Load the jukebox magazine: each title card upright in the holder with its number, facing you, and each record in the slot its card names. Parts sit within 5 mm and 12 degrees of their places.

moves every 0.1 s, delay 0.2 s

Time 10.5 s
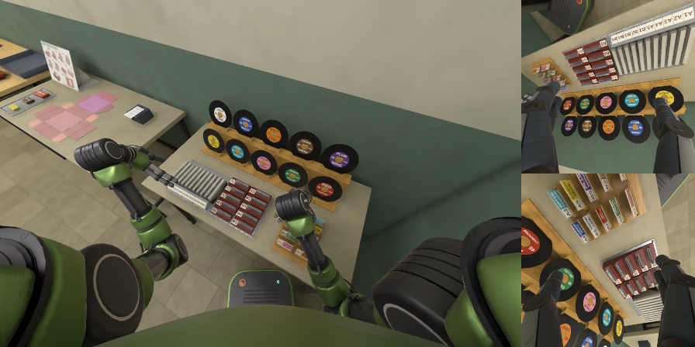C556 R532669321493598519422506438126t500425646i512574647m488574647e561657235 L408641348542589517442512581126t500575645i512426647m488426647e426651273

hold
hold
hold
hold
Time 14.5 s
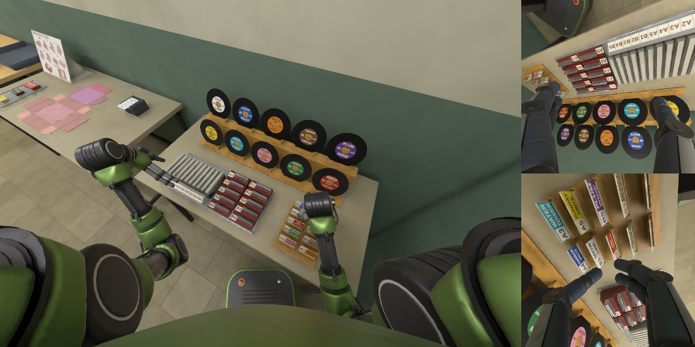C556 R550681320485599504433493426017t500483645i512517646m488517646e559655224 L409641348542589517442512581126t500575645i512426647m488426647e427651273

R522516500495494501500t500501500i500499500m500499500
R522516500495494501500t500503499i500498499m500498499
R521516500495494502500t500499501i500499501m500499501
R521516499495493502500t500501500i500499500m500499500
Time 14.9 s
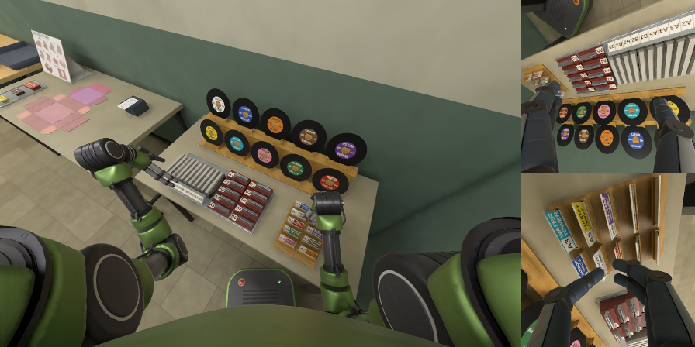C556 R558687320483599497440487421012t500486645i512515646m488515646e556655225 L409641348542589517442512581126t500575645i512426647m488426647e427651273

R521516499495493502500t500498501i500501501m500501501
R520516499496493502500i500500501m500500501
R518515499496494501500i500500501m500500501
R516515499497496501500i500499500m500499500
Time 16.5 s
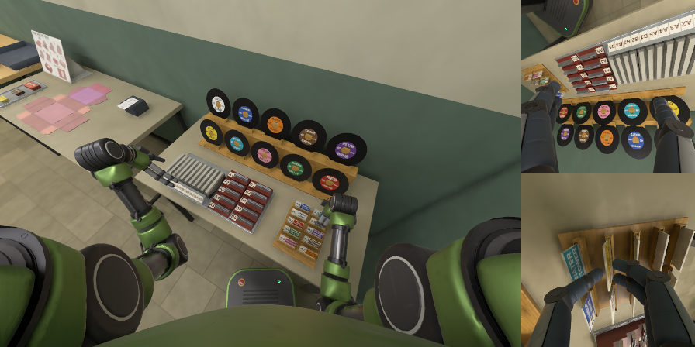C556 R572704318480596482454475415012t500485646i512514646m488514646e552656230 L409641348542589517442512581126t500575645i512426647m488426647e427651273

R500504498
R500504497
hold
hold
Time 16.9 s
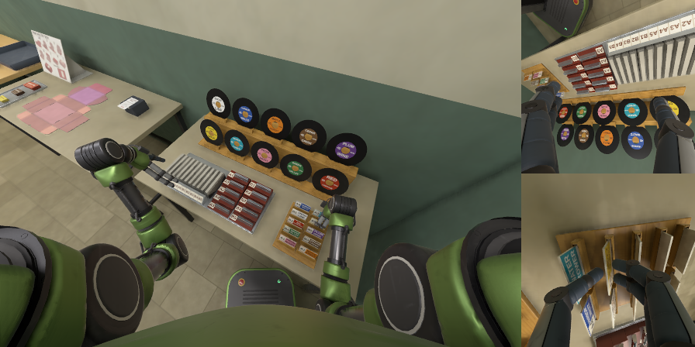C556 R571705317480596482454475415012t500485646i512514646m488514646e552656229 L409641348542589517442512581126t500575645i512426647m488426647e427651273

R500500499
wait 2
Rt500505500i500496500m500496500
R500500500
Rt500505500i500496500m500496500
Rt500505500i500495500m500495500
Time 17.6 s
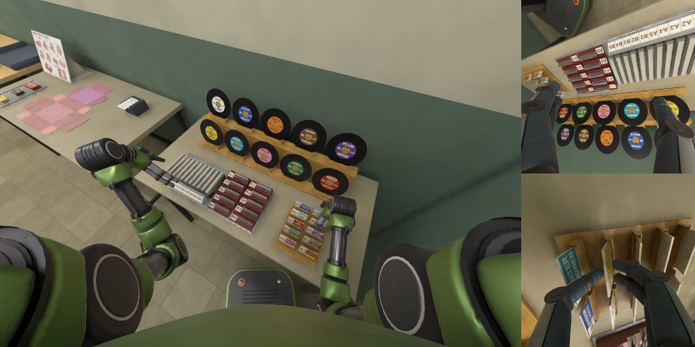C556 R571706317480596482454475415008t500487646i512513646m488513646e551656229 L409641348542589517442512581126t500575645i512426647m488426647e427651273

Rt500505500
Rt500502500i500495500m500495500
Rt500503498i500498499m500498499
Rt500506497i500496498m500496498
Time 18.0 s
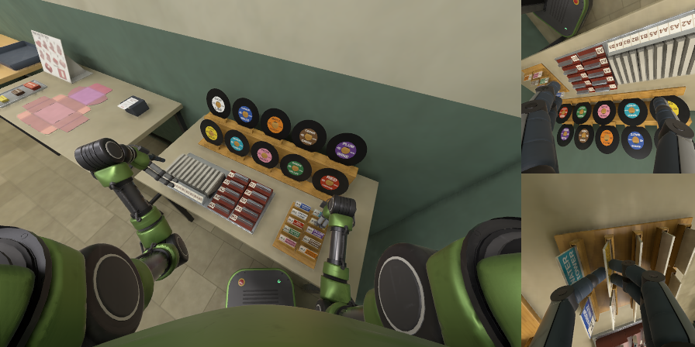C556 R571706318480596482454475415001t500491646i512509647m488509647e552656229 L409641348542589517442512581126t500575645i512426647m488426647e427651273

R501498500t500508496
R501493501i500495498m500495498
R503486503
R504480505i500494498
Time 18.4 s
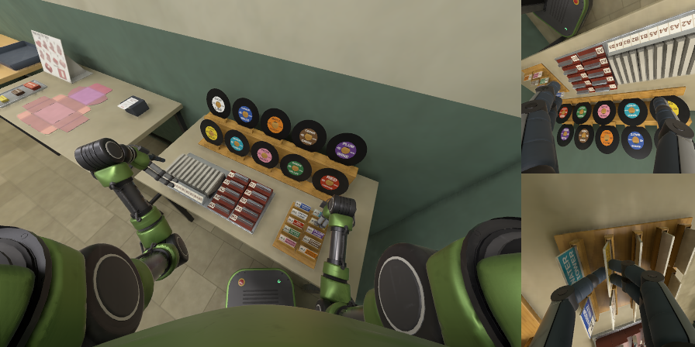C556 R571705318480596482454475415000t500492645i512509647m488508647e552656230 L409641348542589517442512581126t500575645i512426647m488426647e427651273

R502474508t500506498
R498470509
R488468510
R475468511499500500500
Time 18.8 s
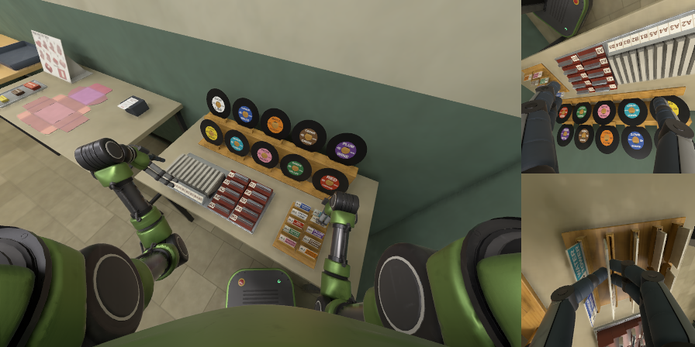C556 R572700319480596483454475415000t500492645i512508647m488508647e552657232 L409641348542589517442512581126t500575645i512426647m488426647e427651273

R460473511498500501500 L500499498
R447479511497500501500
R439486511497499502500
R435492511497499502500
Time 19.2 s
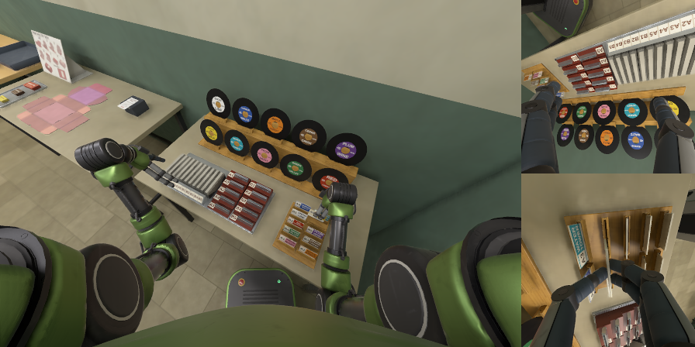C556 R563689324480596481454474415000t500492645i512508647m488508647e555657238 L408641348542589517442512581126t500575645i512426647m488426647e427651273

R434496511497500503500
R434499511497500503500
R434502511496500503500
R434504511496500503500
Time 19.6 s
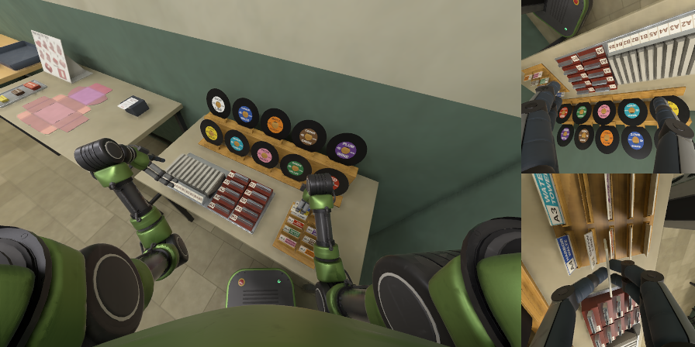C556 R544686327479595478455471416000t500492645i512508647m488508647e556658244 L408641348542589517442512581126t500575645i512426647m488426647e427651273

R435505512496500503500
R435506512496500503500
R435507512496499503500
R435507513496499503500
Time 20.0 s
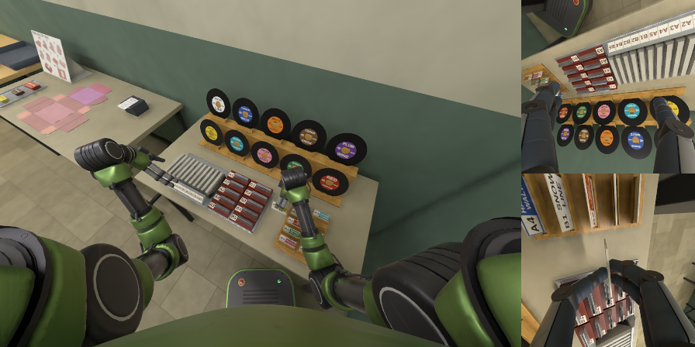C556 R518687332476593473456465417000t500492645i512508647m488508647e551657257 L408641348542589517442512581126t500575645i512426647m488426647e427651273

R435508513
R436509513498500502500
R436510513498500502500
R436510513
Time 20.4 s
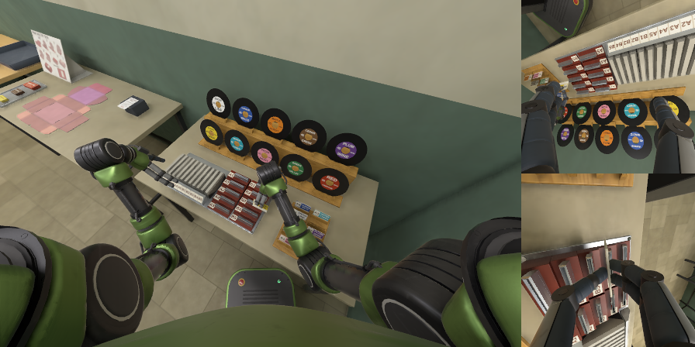C556 R496690336474591469457460419000t500492645i512508647m488508647e543654268 L409641348542589517442512581126t500575645i512426647m488426647e427651272

R436510513499500502500 L501499499
R437511513
R443511512
R451511510
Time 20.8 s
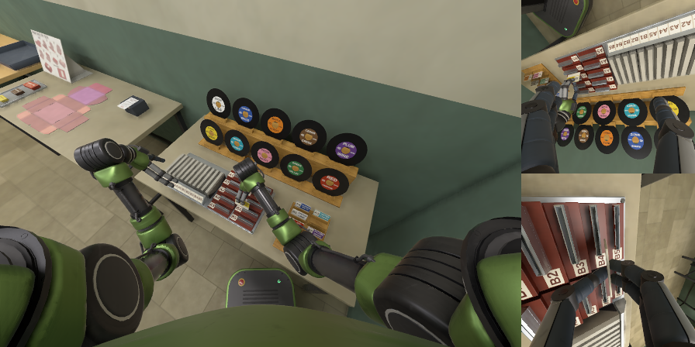C556 R477694340473590467458458420000t500492645i512508647m488508647e534650275 L409641348542589517442512581126t500575645i512426647m488426647e427651272

R464510507
R477509504500501501500
R488506501
hold
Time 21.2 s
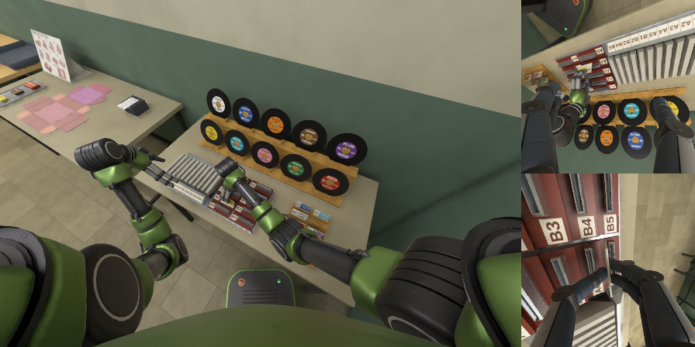C556 R459698344473590466458458420000t500492645i512508647m488508647e523643283 L409641348542589517442512581126t500575645i512426647m488426647e428651272

hold
R501500499
hold
hold
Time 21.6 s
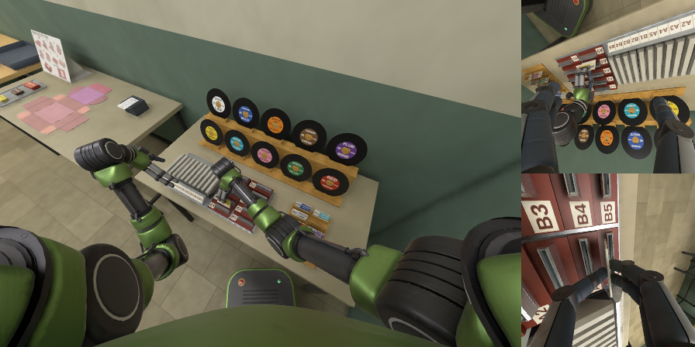C556 R455699345472590466458457420000t500492645i512508647m488508647e521641284 L409641348542589517442512581126t500575645i512426647m488426647e428651272

hold
R500499497
R499500495
R498500493t500505498i500493497m500494497
R498500493499500500500
R498501494
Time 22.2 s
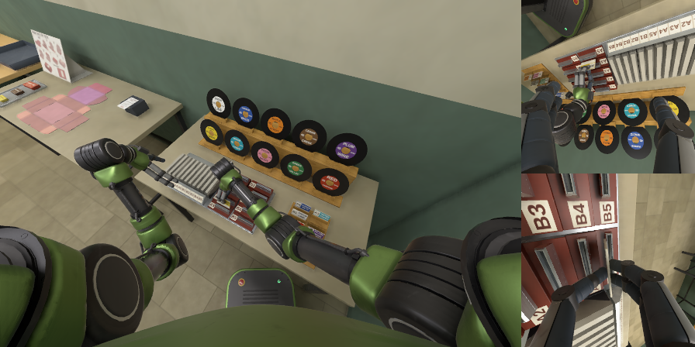C556 R455700344472590467458457420000t500492645i512508647m488508647e521641284 L409641348542589517442512581126t500575645i512426647m488426647e428651272

R499503495
R499505496
R500506496
R500506497
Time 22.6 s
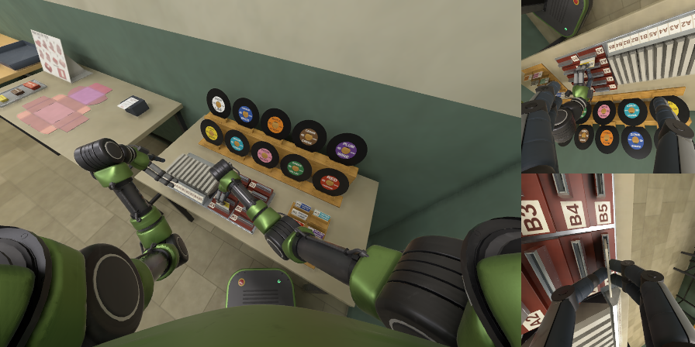C556 R454701342472590466458456420000t500492645i512508647m488508646e521642283 L409641348542589517442512581126t500575645i512426647m488426647e428651272

R500506497
R499506497
R499506496
R500506496
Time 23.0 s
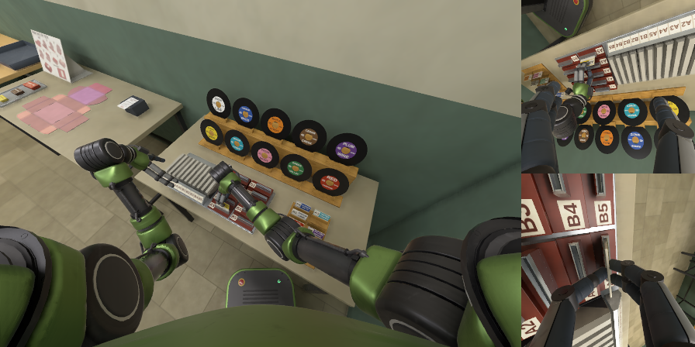C556 R454703342472590466458456420000t500492645i512508647m488508646e521642283 L409641348542589517442512581126t500575645i512426647m488426647e428651272

R500504497
hold
hold
R501500499i500494497m500495498
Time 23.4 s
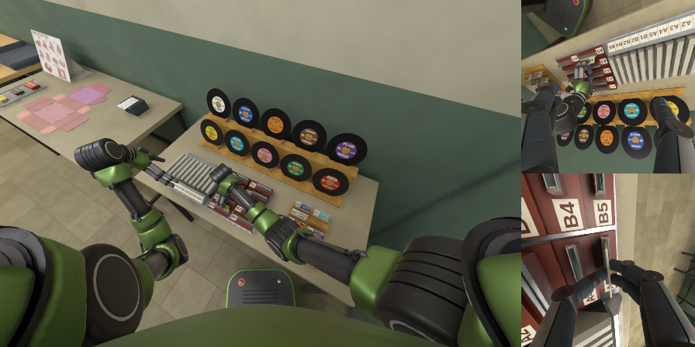C556 R453705341472590466458456421000t500492645i512508647m488508646e521642283 L409641348542589517442512581126t500575645i512426647m488426647e428651272

Rt500502499i500497499m500497499
Rt500499500i500501500m500501500
Rt500498500i500502500m500502500
Rt500497500i500503500m500503500
Rt500496500i500504500m500504500
Rt500495500i500504500m500504500
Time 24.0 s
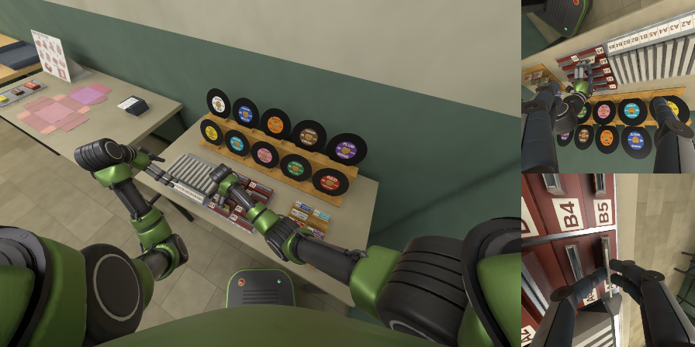C556 R453705341472590466458456420002t500490645i512510647m488510646e521642283 L409641348542589517442512581126t500575645i512426647m488426647e427651272

hold
hold
R501496500
R502491502
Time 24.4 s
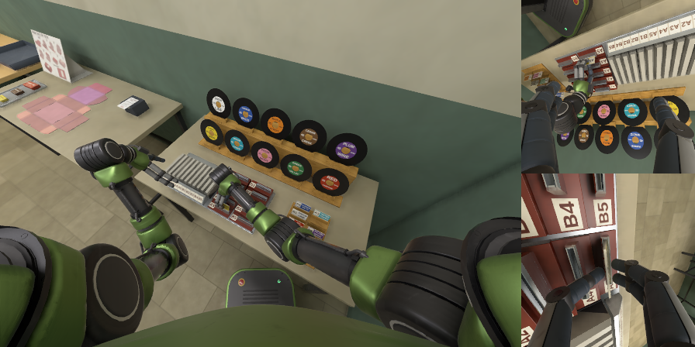C556 R453705341472590466458456420011t500485645i512514647m488514646e521642283 L409641348542589517442512581126t500575645i512426647m488426647e428651272

R507485503
R513480503
R526479498
R540480492
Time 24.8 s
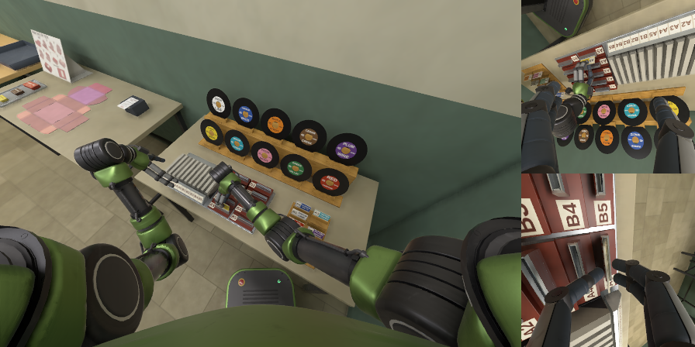C556 R455701342472590466458456420012t500485645i512514647m488514646e522642283 L409641348542589517442512581126t500575645i512426647m488426647e428651272

R554484485501500500500
R563488481502500499500
R567493478502500499500
R568496477503500498500
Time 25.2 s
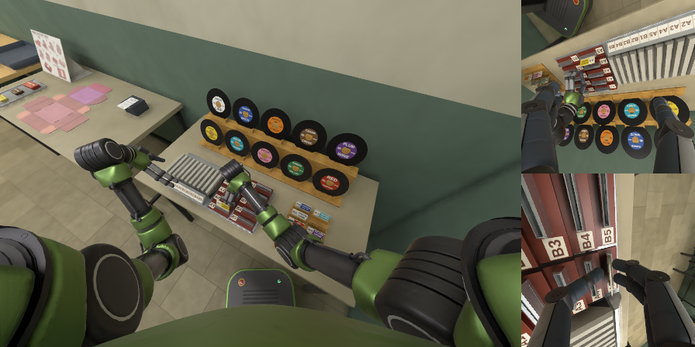C556 R470695338472590467458458420012t500485645i512514647m488514646e532649275 L409641348542589517442512581126t500575645i512426647m488426647e428651272

R569498477503500498500
R569499477504500497500
R569501477504500497500
R569502478504500497500
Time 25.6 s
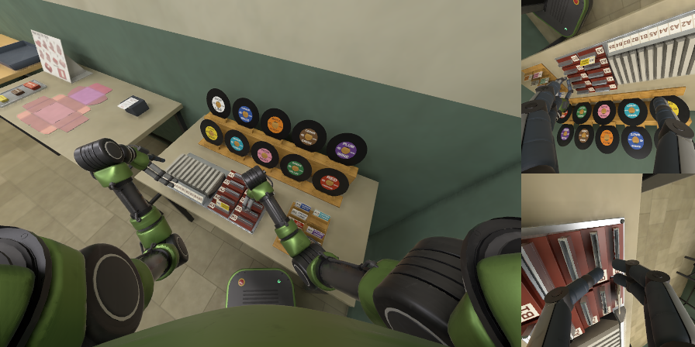C556 R493694331474592471457462418012t500485645i512514647m488514646e545655262 L408641348542589517442512581126t500575645i512426647m488426647e427651273

R569503478504500498500
R569503479504500498500
R569503478504501497500
R569504479504501497500
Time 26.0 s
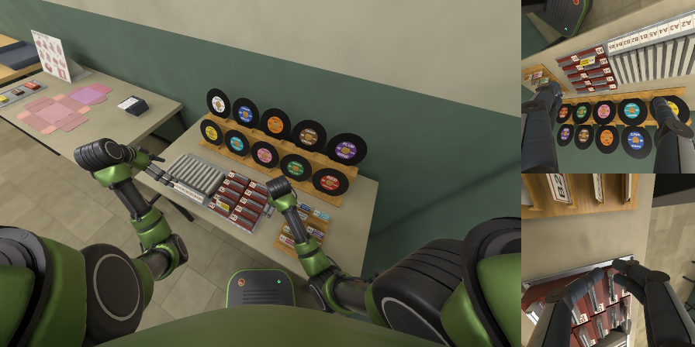C556 R517695324476594475456467417012t500485645i512514647m488514646e555658246 L408641348542589517442512581126t500575645i512426647m488426647e427651273

R569505478503500497500
R569505478503500497500
R568506478503500497500
R566507478503500498500
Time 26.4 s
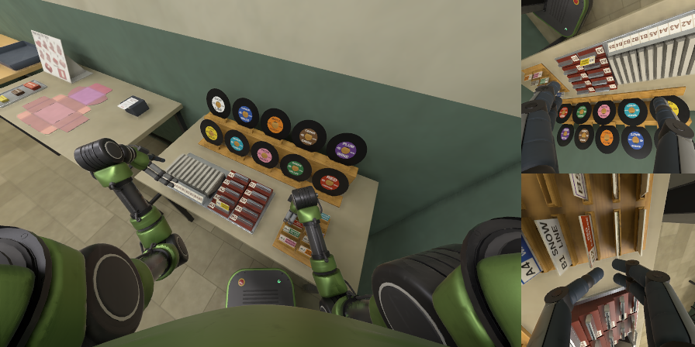C556 R537697318478595479454471416012t500485645i512514647m488514646e558657234 L408641348542589517442512581126t500575645i512426647m488426647e427651273

R560508479503500498500
R551509481
R536511485
R520514488
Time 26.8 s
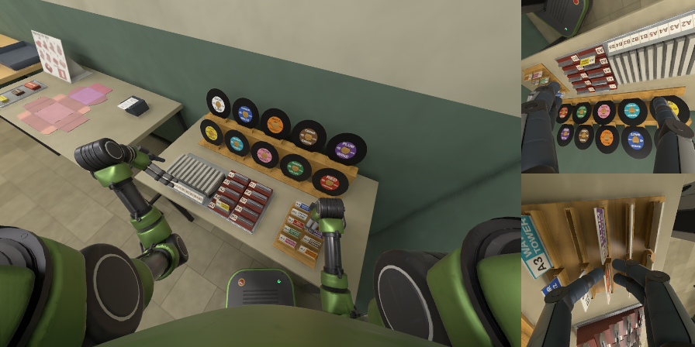C556 R561699311480596482454475415012t500485645i512514647m488514646e553654221 L408641348542589517442512581126t500575645i512426647m488426647e427651273

R508515491
R501514493
R500510495
hold
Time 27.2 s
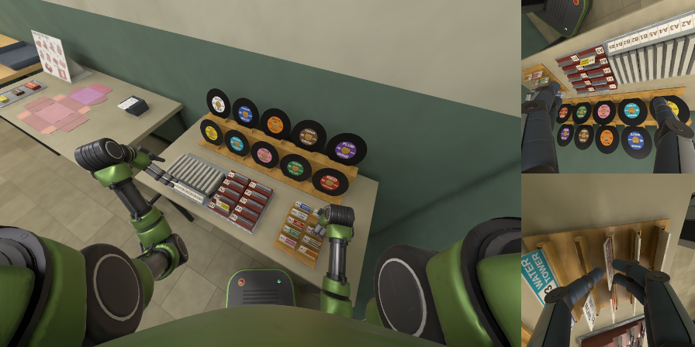C556 R566704307480596482454475415012t500485645i512514647m488514646e550653218 L408641348542589517442512581126t500575645i512426647m488426647e427651273

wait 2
Rt500501500i500499500m500499500
Rt500505500i500495500m500495500
R499500499
Rt500505500i500495500m500495500
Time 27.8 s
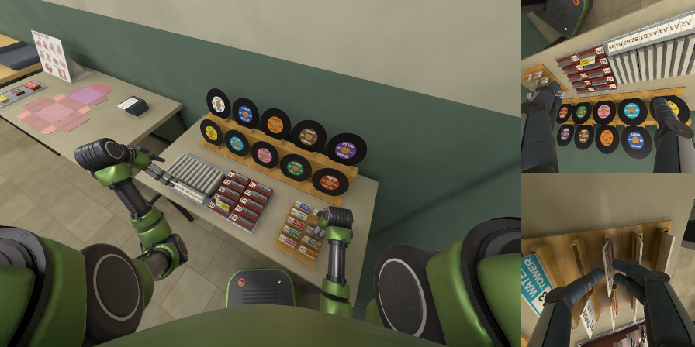C556 R566706307480597483453475415011t500486645i512514647m488514646e550653218 L408641348542589517442512581126t500575645i512426647m488426647e427651273

Rt500505500i500494500m500495500
Rt500505500i500494500m500495500
Rt500502499i500498499m500499499
Rt500505497i500496497m500497498
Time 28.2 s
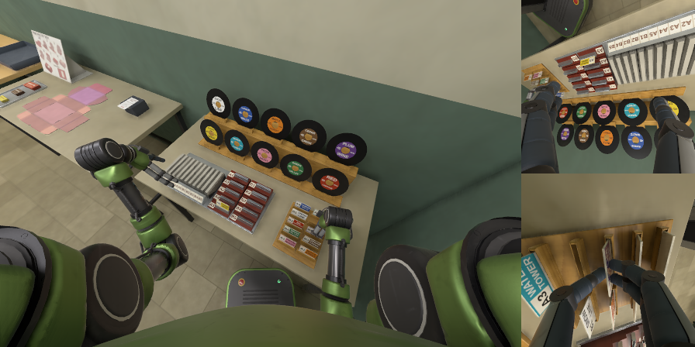C556 R565706307480597483453475415001t500490646i512509647m488509647e550653217 L408641348542589517442512581126t500575645i512426647m488426647e427651273

Rt500507496i500495497m500495497
R501497501t500506497m500495498
R502492502t500506498i500494498m500495498
R503486504
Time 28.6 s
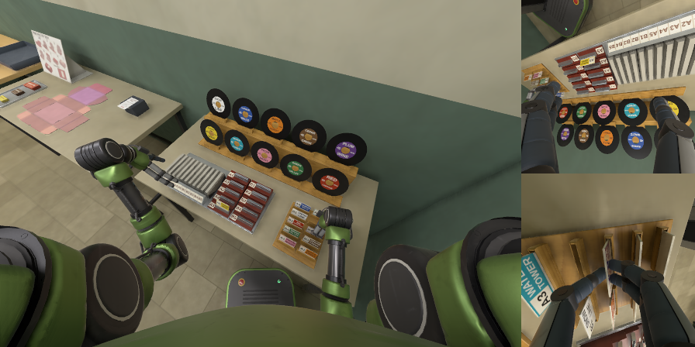C556 R565706307480596483453475415000t500492645i512508647m488508646e550653218 L408641348542589517442512581126t500575645i512426647m488426647e427651273

R504480505
R503474508
R499469510
R489467511
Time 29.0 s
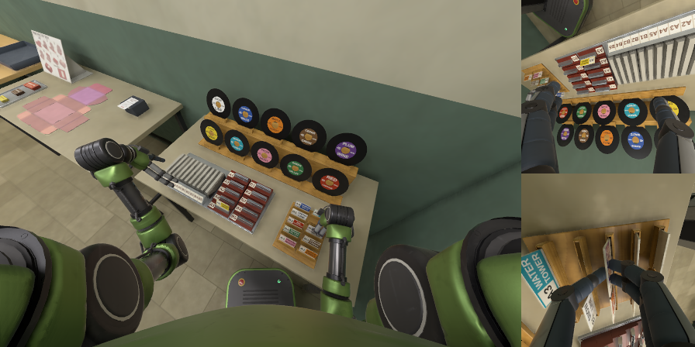C556 R566701309480597483453475415000t500492645i512508647m488508646e550654220 L408641348542589517442512581126t500575645i512426647m488426647e427651273

R476468513
R461474513498500501500
R448481514497500502500
R440490513496499503500
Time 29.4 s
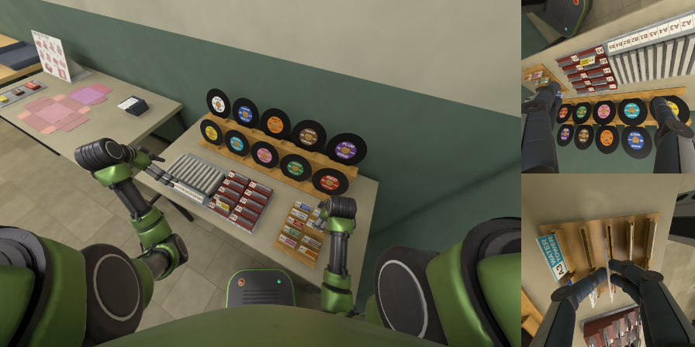C556 R561690313481597483453475415000t500492645i512508647m488508646e554656226 L408641348542589517442512581126t500575645i512426647m488426647e427651273

R436497513496499503500
R435503513496499504500
R435507512495500504500
R435510511495500504500
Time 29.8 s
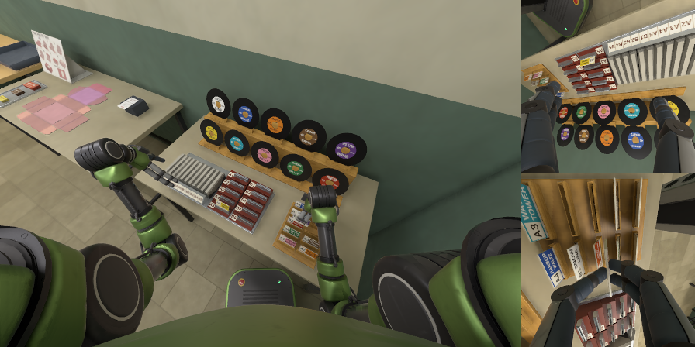C556 R544687317479595479455471416000t500492645i512508647m488508646e557657233 L408641348542589517442512581126t500575645i512426647m488426647e427651273

R436512511495500503500
R436513511495500503500
R437514512495500503500
R437514512496499504500
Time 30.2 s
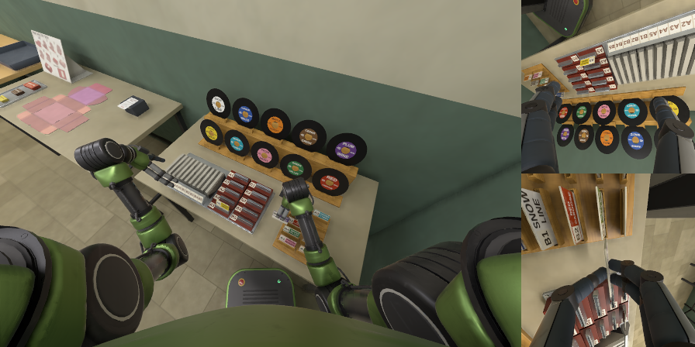C556 R519691322476593473456464418000t500492645i512508647m488508646e555658247 L408641348542589517442512581126t500575645i512426647m488426647e427651273

R439513512496499503500
R445512510
R453510509498500502500
R466510506
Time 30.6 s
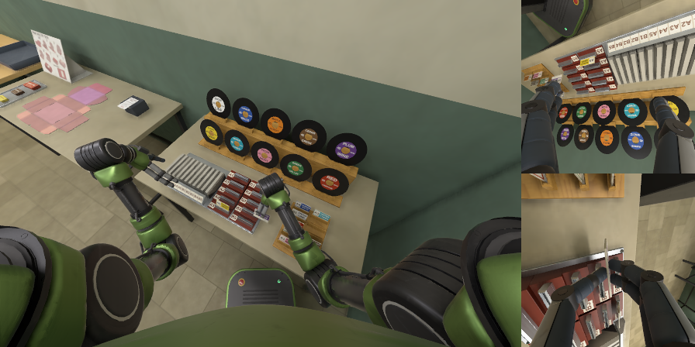C556 R500695325473591468458459419000t500492645i512508647m488508646e550657256 L408641348542589517442512581126t500575645i512426647m488426647e427651273

R479508504
R490506502
hold
hold
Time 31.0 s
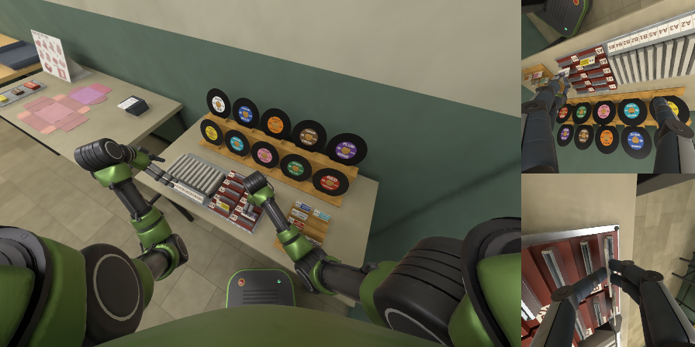C556 R487698328472590466458457420000t500492645i512508647m488508646e544655263 L409641348542589517442512581126t500575645i512426647m488426647e427651272

R501500499
hold
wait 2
R500499497502501499500
R499500494503501498500
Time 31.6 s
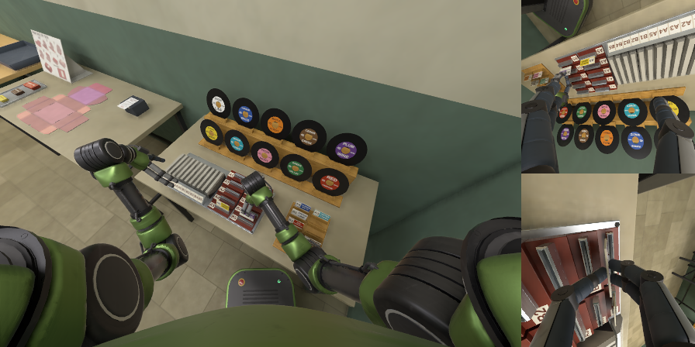C556 R486699328472590466459457420000t500492645i512508647m488508646e543655263 L409641348542589517442512581126t500575645i512426647m488426647e427651273

R498500492504502497500
R498500492504502497500
R498501493
R499503495
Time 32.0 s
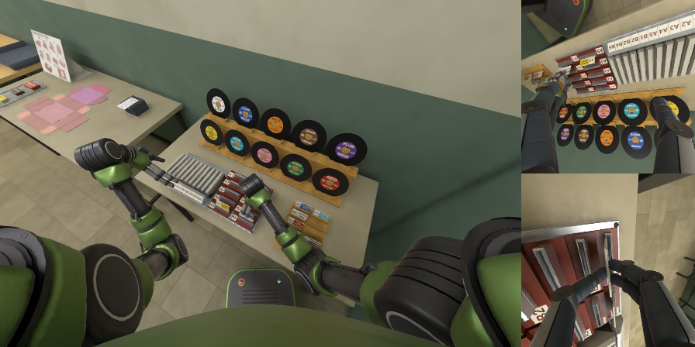C556 R485700327474592470456461419000t500492645i512508647m488508646e544655262 L408641348542589517442512581126t500575645i512426647m488426647e427651273

R499505497
R499506497
R499506497
R500506496
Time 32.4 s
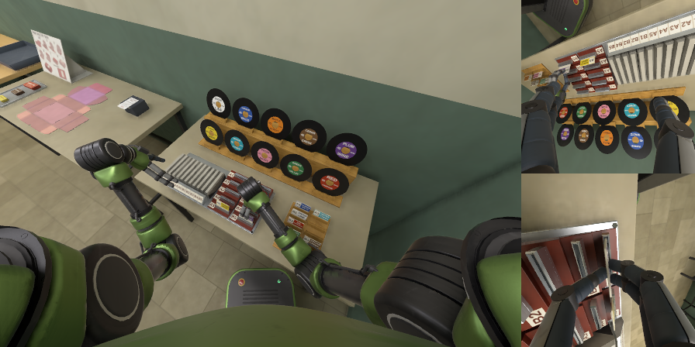C556 R484701325475592471455462419000t500492645i512508647m488508646e544655260 L409641348542589517442512581126t500575645i512426647m488426647e427651273

R500506497
R500506497
R499507497
R500505497
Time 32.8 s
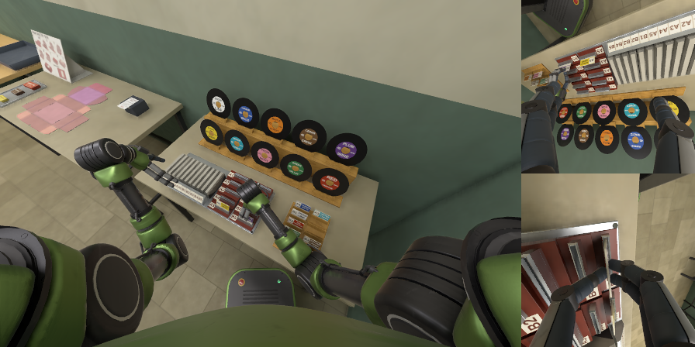C556 R484703325475592471455462419000t500492645i512508647m488508646e544656260 L409641348542589517442512581126t500575645i512426647m488426647e427651273

hold
hold
R501500499i500493497
hold
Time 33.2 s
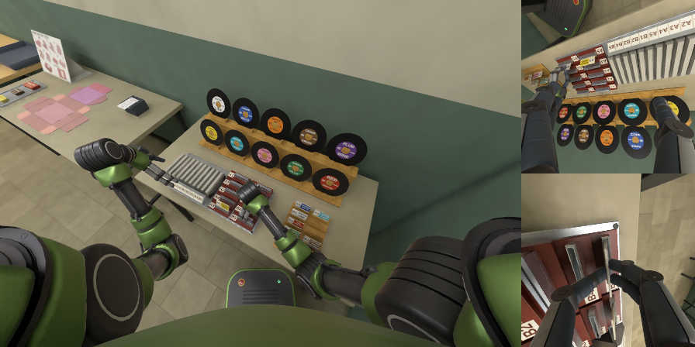C556 R483705324475592471455462419000t500492645i512508647m488508646e544656259 L409641348542589517442512581126t500575645i512426647m488426647e427651273

hold
Rt500504498i500495498m500496499
Rt500501500i500499500m500499500
Rt500499500i500501500m500501500
Rt500498500i500502500m500502500
Rt500496500i500504500m500504500
Rt500495500i500505500m500505500
Rm500503500
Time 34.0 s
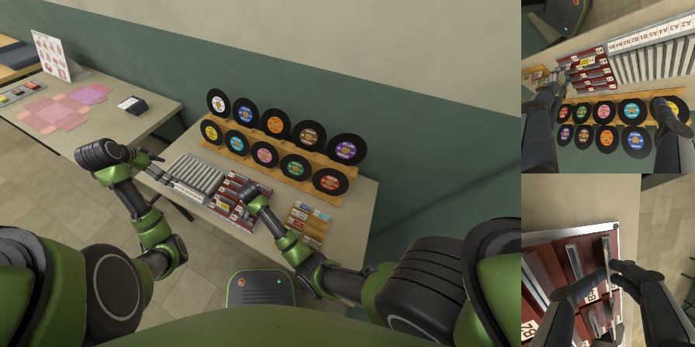C556 R483705324474592471455462419004t500490645i512510647m488511647e544656259 L408641348542589517442512581126t500575645i512426647m488426647e427651273

Rt500497500
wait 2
R501498499
R502495501
R504489503
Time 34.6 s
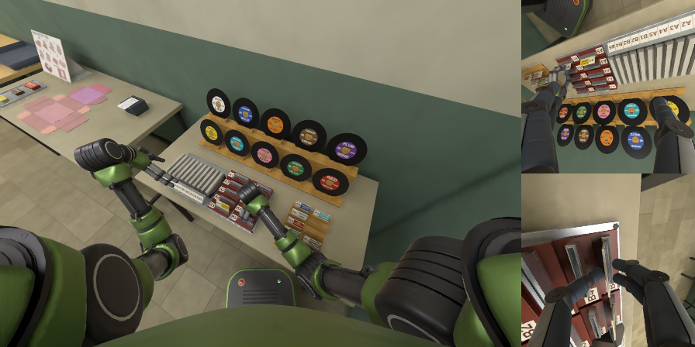C556 R483705324474592471455462419012t500485646i512514647m488513647e544656259 L409641348542589517442512581126t500575645i512426647m488426647e427651273

R508482506
R516477508
R530476511501500500500
R544479513502500499500
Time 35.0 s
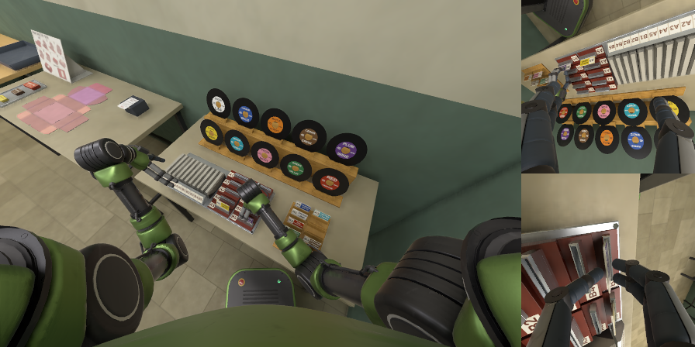C556 R484702325474592471455463419012t500485646i512514647m488513647e544656260 L409641348542589517442512581126t500575645i512426647m488426647e427651273

R556484513503500498500
R563489513503500498500
R566494514504500498500
R567497514504499498500
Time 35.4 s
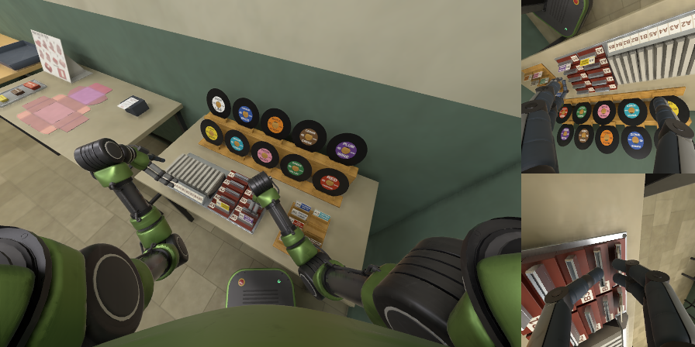C556 R500694330475593474455465418012t500485646i512514647m488513647e549656257 L409641348542589517442512581126t500575645i512426647m488426647e427651273

R566500514504499498500
R566502513503500497500
R566505513503500497500
R566507512504500497500
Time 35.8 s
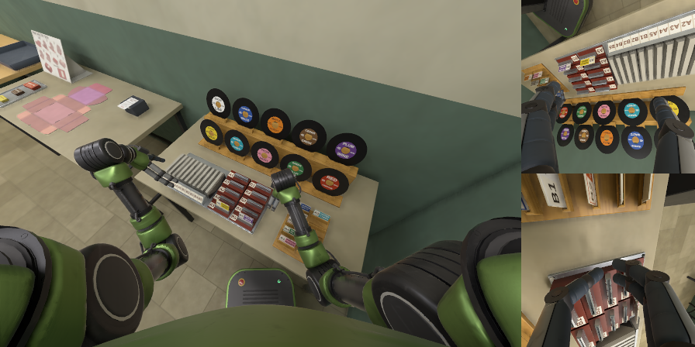C556 R519694335477594477455468417012t500485646i512514647m488513647e553657254 L408641348542589517442512581126t500575645i512426647m488426647e427651273

R564509511504500498500
R560511509503500498500
R550514506
R538516503
